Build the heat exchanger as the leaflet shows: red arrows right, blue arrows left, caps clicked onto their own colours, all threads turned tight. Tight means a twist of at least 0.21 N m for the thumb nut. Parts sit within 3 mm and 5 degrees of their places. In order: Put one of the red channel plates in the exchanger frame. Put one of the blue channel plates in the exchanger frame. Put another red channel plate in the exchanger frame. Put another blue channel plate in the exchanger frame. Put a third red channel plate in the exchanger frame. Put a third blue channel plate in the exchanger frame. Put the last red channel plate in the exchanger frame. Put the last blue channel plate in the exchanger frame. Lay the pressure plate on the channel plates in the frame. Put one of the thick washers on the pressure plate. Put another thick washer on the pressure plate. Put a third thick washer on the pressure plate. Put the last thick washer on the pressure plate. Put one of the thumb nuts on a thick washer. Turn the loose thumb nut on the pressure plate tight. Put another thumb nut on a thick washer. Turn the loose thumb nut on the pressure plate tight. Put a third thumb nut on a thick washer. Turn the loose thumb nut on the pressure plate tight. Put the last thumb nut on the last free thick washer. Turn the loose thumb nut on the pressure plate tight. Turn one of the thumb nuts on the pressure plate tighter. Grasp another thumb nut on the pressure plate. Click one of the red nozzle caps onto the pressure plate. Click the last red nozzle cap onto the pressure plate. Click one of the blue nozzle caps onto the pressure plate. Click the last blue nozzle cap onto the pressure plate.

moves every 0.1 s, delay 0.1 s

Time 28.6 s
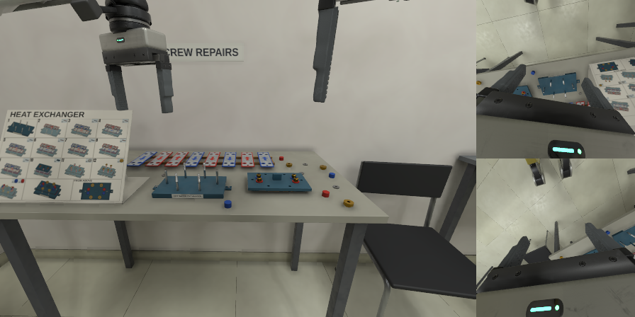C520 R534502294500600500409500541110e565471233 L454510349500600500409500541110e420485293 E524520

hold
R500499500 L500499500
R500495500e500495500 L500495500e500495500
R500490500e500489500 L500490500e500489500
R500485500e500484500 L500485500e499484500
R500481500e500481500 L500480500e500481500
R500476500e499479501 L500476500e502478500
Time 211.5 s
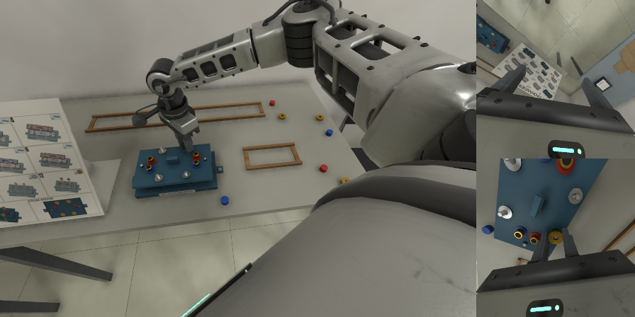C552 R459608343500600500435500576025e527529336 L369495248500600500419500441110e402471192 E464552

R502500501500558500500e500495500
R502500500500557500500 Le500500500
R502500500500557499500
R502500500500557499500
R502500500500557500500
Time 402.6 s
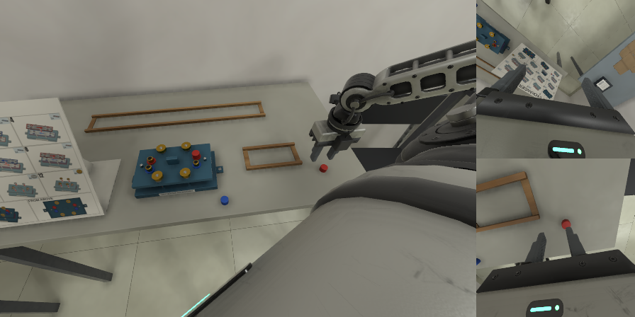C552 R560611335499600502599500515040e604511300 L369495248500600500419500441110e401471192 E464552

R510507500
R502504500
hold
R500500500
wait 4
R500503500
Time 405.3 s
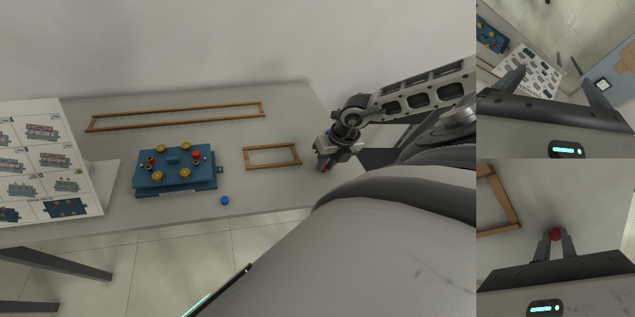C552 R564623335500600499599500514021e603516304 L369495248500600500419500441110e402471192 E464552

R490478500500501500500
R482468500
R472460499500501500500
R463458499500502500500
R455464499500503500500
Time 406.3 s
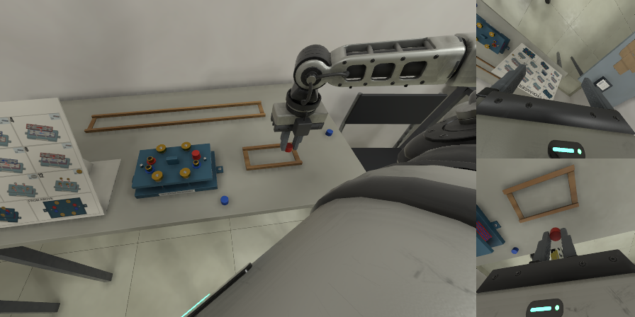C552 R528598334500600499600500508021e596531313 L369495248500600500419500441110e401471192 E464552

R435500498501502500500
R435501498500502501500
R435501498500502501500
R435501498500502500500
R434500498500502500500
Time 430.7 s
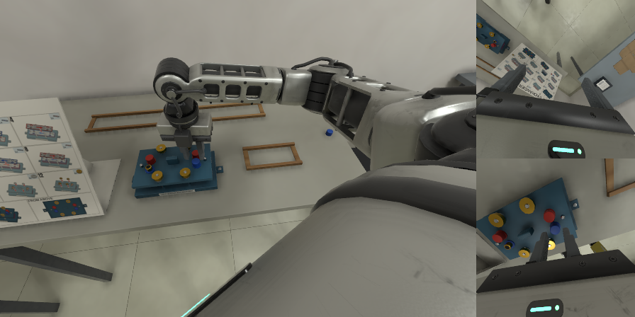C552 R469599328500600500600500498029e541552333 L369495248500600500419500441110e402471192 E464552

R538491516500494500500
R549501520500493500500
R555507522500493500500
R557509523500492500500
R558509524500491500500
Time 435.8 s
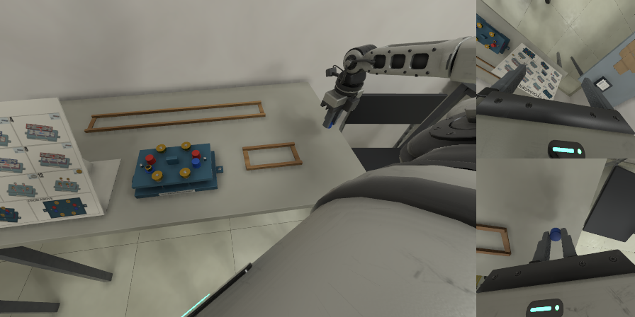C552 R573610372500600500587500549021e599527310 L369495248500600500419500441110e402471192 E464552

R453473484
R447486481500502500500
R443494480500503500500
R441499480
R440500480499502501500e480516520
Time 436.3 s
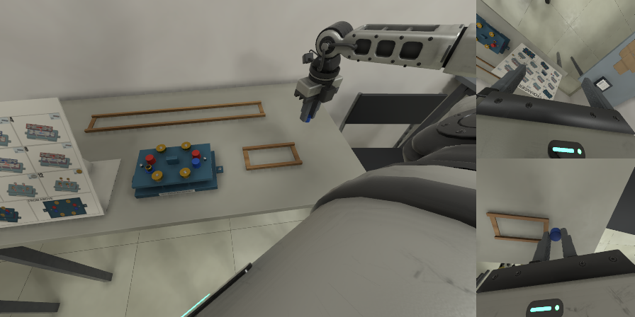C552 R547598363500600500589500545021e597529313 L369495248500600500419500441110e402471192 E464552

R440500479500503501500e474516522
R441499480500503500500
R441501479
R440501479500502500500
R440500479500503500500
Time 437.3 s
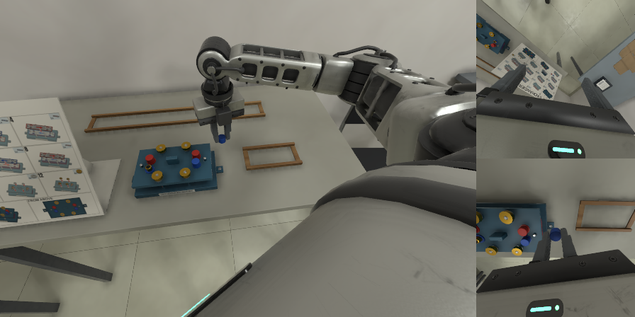C552 R483597340500600500593500537021e555549333 L369495248500600500419500441110e402471192 E464552

R440500479500503500500
R441500480
R443501480500502500500
R446502481500502501500
R456505484500502501500
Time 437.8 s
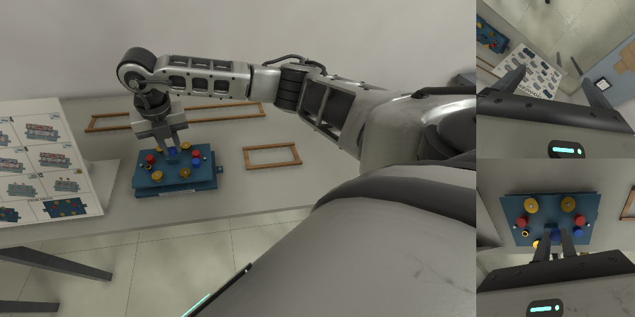C552 R452598329501600500594499533021e523551330 L369495248500600500419500441110e402471192 E464552

R469507489
R483507495
R493505498
R498503499
hold
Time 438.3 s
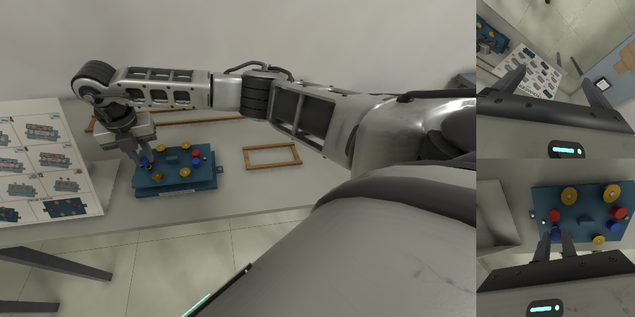C552 R437600324500600500595500531021e509551325 L369495248500600500419500441110e402471192 E464552

R500501500
hold
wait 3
R500501500
R500502500
R500504500
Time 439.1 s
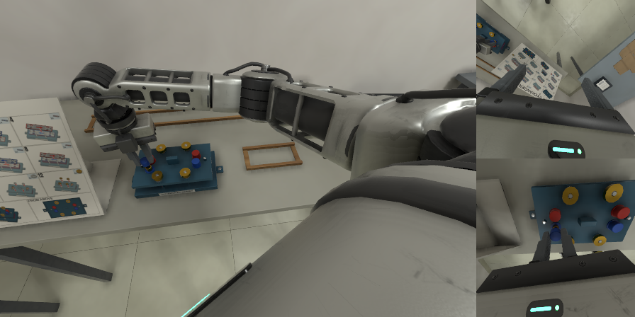C552 R437601324500600500595500531021e509551325 L369495248500600500419500441110e402471192 E464552

R500506500
R500508500
R500508500
R500508500
R500508500
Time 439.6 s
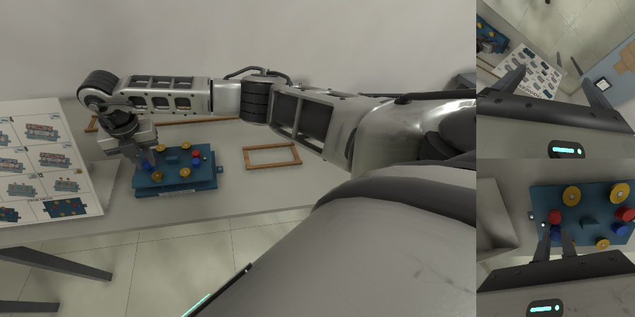C552 R437605324500600499595500531021e509553324 L369495248500600500419500441110e402471192 E464552

R500506500
R500504500
hold
hold
hold
R500500500501500500510
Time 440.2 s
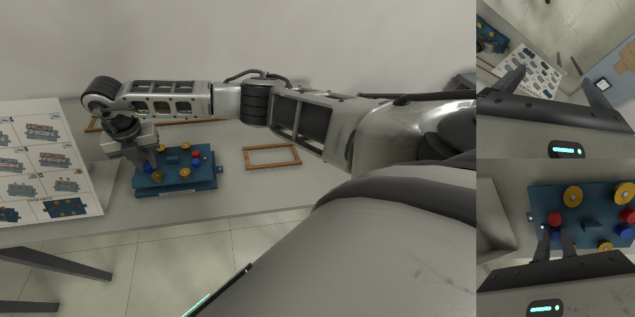C552 R437607324500600500595500531021e509554324 L369495248500600500419500441110e402471192 E464552

R500500500501500500508
R500500500500500500500
hold
R500498500
R500495500
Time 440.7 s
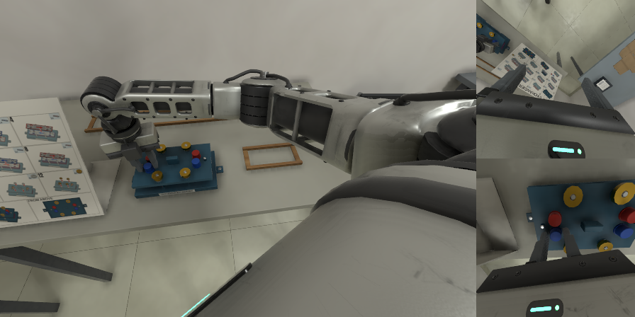C552 R437607324500600500595500531029e509554324 L369495248500600500419500441110e402471192 E464552

R500492500
R501491500
R501493500
hold
hold
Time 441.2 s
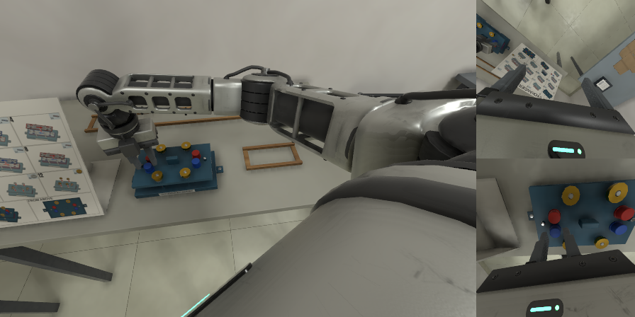C552 R437604324500600500595500531029e509552325 L369495248500600500419500441110e402471192 E464552

hold
R499500500500500500471
hold
hold
hold
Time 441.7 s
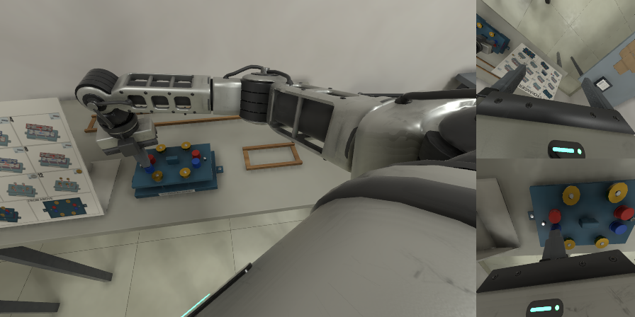C552 R437604324500600500595500531000e509552325 L369495248500600500419500441110e402471192 E464552

hold
R500502500
R500505500
R500507500
R500508500
R500509500
R500512500
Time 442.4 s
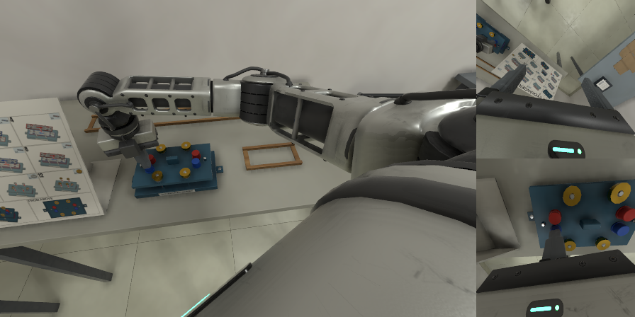C552 R437605324500600500595500531000e509553324 L369494248500600500419500441110e401471192 E464552

R500513500
R501514500
hold
hold
R501515500
R501517500
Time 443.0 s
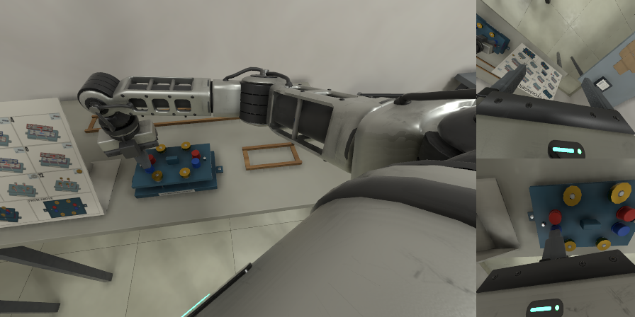C552 R436605324499600501595501531000e508553325 L369495248500600500419500441110e401471192 E464552

hold
R500516501
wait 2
R500510500
R500505500
R500500500
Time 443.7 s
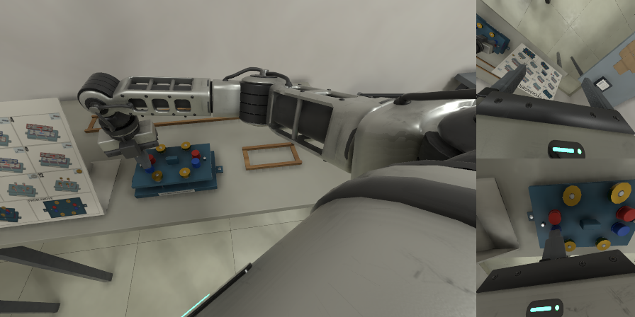C552 R436605324500600500595500531000e508553325 L369495248500600500419500441110e401471192 E464552

R500497500500500500529
hold
R500498500
hold
hold
R500503501
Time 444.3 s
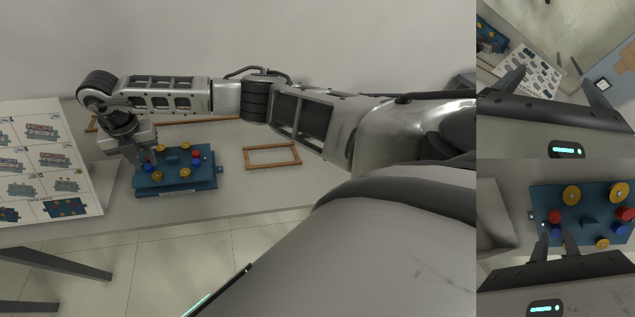C552 R437604324500600500595500531029e509552324 L369494248500600500419500441110e402471192 E464552

R500506500
R500508500
R500508500
R500505500
hold
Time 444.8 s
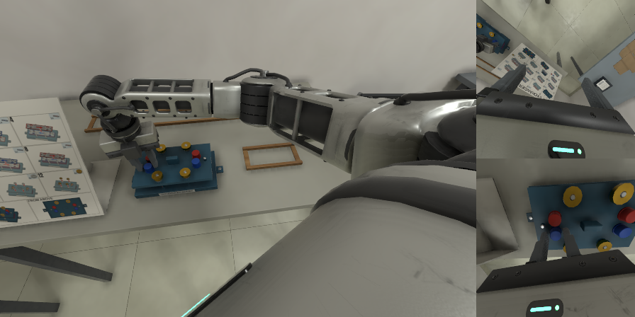C552 R437607324500600500595500531029e509554324 L369494248500600500419500441110e402471192 E464552

hold
R500500500500500500471
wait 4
R500499500
R500498500
hold
hold
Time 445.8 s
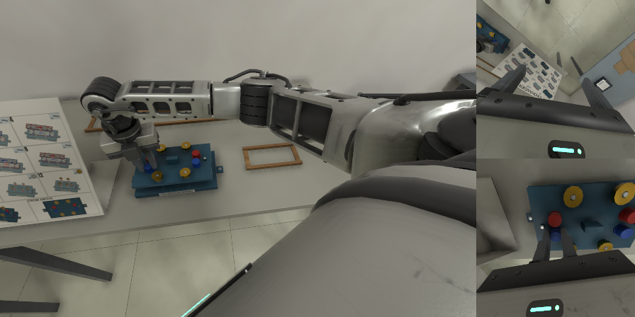C552 R437607324500600500595500531021e509554324 L369494248500600500419500441110e402471192 E464552

R500500500
hold
hold
hold
R500500500500500500510
R500500500500500500508
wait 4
R500494500
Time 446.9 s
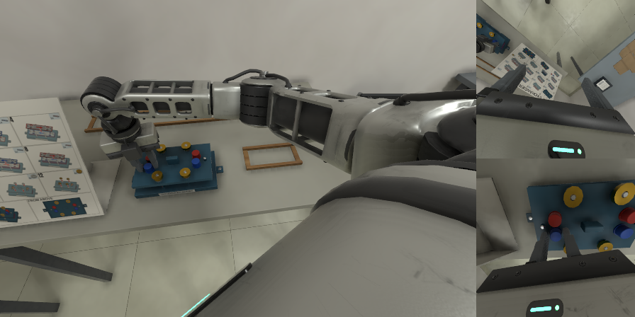C552 R437607324500600500595500531029e509554324 L369495248500600500419500441110e402471192 E464552

R501488500
R505481502500502500500
R511478505500504500500
R523479510500507500500
R536484515500510500500
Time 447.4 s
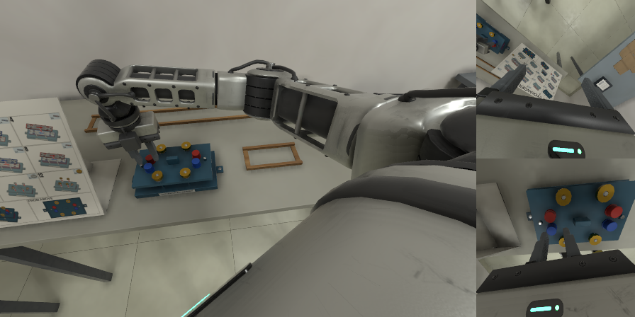C552 R440599325500600500596500528029e511551326 L369495248500600500419500441110e402471192 E464552

R548490521500514500500
R556496524499517500540
R560499525499518500540
R560500525500518500540
R560499525500518499500
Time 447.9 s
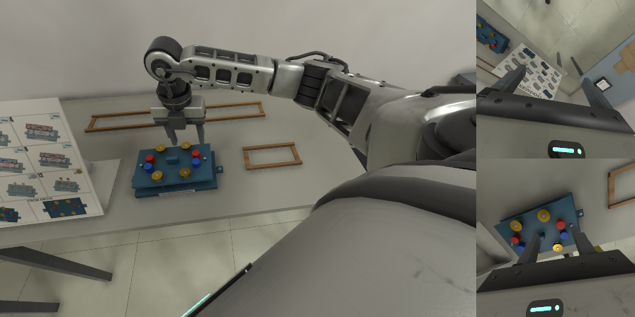C552 R468595337499600500600501499070e536551333 L369495248500600500419500441110e402471192 E464552

R560499525500518499500
R560499525500518499500
R559499525500517500500
R554499523500515500500
R546500519500514500500
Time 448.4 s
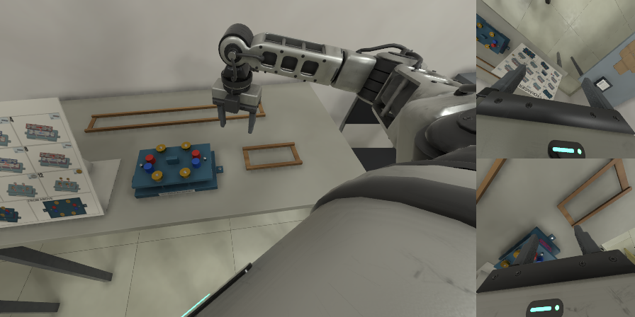C552 R500595351500600500594501467070e566546330 L369495248500600500419500441110e402471192 E464552

R532500514499510499500
R519499509500506499500
R509500504
R503500501500501500500
hold
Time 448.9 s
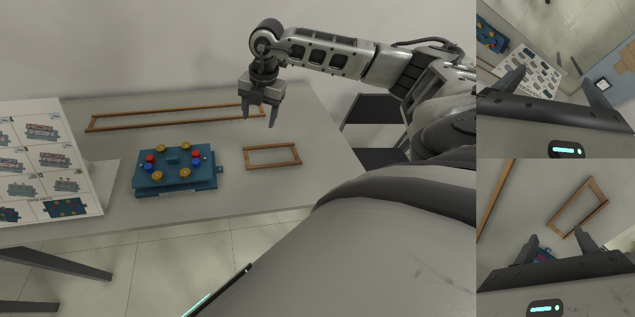C552 R512594356500600500589500455070e578542326 L369495248500600500419500441110e402471192 E464552

hold
hold
hold
hold
hold
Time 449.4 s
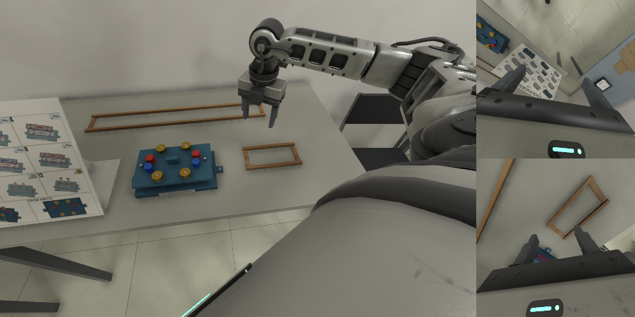C552 R512594356500600500589500454070e578542326 L369495248500600500419500441110e402471192 E464552

hold
hold
hold
hold
hold
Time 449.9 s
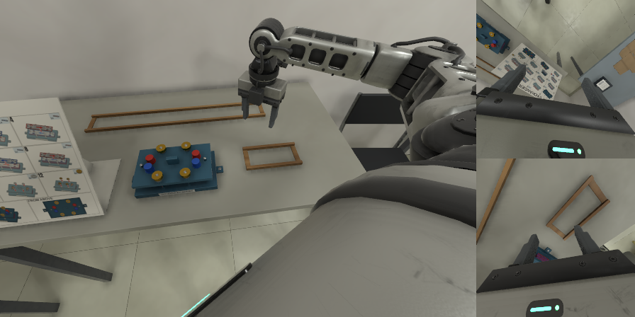C552 R512594356500600500589500454070e578542326 L369495248500600500419500441110e402471192 E464552

done
